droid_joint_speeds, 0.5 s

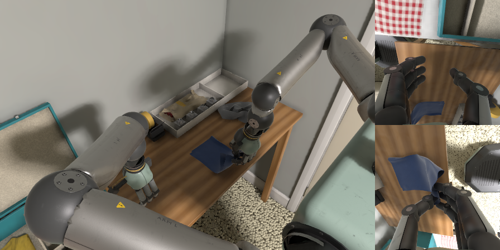R joints 109 36 -115 133 -71 -11 8, 434 -153 120, 23 0 -97, -97 6 -23, 0, tips 0 -7 145, 23 2 145, 0 10 149, -23 2 146. L joints 113 32 -123 101 -65 11 -22, 560 194 134, 7 0 -100, 100 2 7, 49, tips 0 34 145, 23 -33 147, 0 -32 147, -23 -33 147. Torso joints 704. Base. Camera 96 406 886, 53 -49 -69, -70 -72 -3

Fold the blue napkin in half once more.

[0.02, 0.00, 0.05, -0.33, -0.02, 0.38, -0.27, 1.00, 0.000, 0.000, 0.000, 0.000, 0.000, 0.000, 0.000, 0.000, 0.000, 0.000, 0.000, 0.000, 0.00, 0.00, 0.00, 0.00, 0.00, 0.00, 0.00, 0.61, 0.000, 0.000, 0.000, 0.000, 0.000, 0.000, 0.000, 0.000, 0.000, 0.000, 0.000, 0.000, 0.000, 0.000, 0.000, 0.000]
